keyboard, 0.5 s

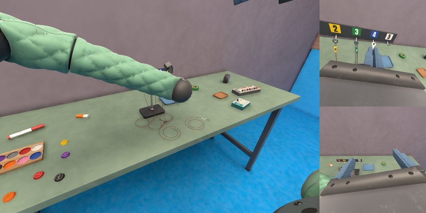R 275 -57 541, -39 21 90, 86 -26 44, 110. L 19 261 678, -26 17 95, 96 0 26, 5. Camera 1320, 0 52 85, 100 0 0

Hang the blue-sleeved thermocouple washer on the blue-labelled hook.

L> d1 r1 s5 z13
